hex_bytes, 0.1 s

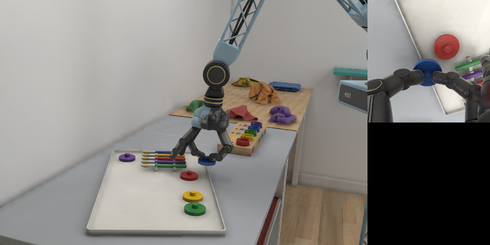R 90 448 1257, -6 100 1, -94 -6 34, 12, tips 0 -20 157, 30 103 173, 0 15 160, -30 95 176. Base. Camera 510, 1 25 97, 100 -4 0

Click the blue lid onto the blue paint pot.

6927D67E7800800800FFF8008008008007F3803800800800800800800800800800
